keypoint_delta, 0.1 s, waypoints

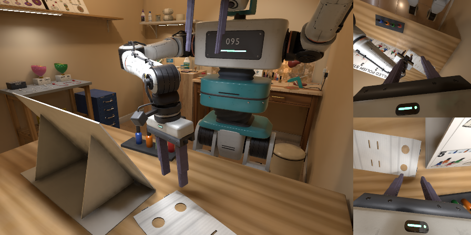R -8 341 465, 8 100 1, -66 5 75, 61. L 65 20 541, -7 99 -7, 99 7 -8, 61. Camera 413, 0 35 94, 100 0 0

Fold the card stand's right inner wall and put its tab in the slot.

R504516487479504497478496496 L501498501499500501499500500
